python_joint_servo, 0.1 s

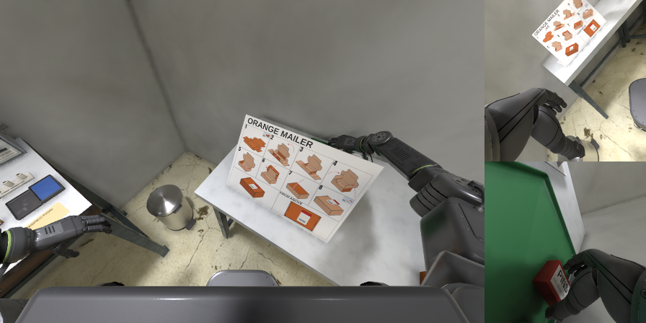R joints 59 50 -73 42 123 -37 -103, 647 -458 884, 42 -27 -87, 53 85 0, 66, tips 12 0 105, 18 78 106, 3 78 106, -10 79 102, -23 77 91. L joints 88 133 -108 134 108 -49 -55, 227 396 988, 0 0 -100, -74 67 0, 66, tips 12 0 105, 18 -79 105, 3 -78 105, -11 -79 102, -23 -80 90. Torso joints 788. Base. Head 0 52. Camera 128 0 1452, 62 0 -78, 0 -100 0
right.servo_j([1.037, 0.867, -1.277, 0.730, 2.155, -0.653, -1.806])
right.gripper.move(0.066)
right.move_thumb(0.012, 0.000, 0.105)
right.move_index(0.018, 0.078, 0.106)
right.move_middle(0.003, 0.078, 0.106)
right.move_ring(-0.010, 0.079, 0.102)
right.move_little(-0.023, 0.077, 0.091)
left.servo_j([1.531, 2.319, -1.883, 2.336, 1.885, -0.857, -0.959])
left.gripper.move(0.066)
left.move_thumb(0.012, 0.000, 0.105)
left.move_index(0.018, -0.079, 0.105)
left.move_middle(0.003, -0.078, 0.105)
left.move_ring(-0.011, -0.079, 0.102)
left.move_little(-0.023, -0.080, 0.090)
torso.move(0.788)
base.move(0.000, 0.000, 0.000)
head.move(-0.001, 0.900)

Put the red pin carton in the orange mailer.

right.servo_j([1.010, 0.833, -1.248, 0.672, 2.171, -0.657, -1.859])
right.move_index(0.017, 0.078, 0.105)
right.move_ring(-0.010, 0.078, 0.102)
right.move_little(-0.023, 0.080, 0.090)
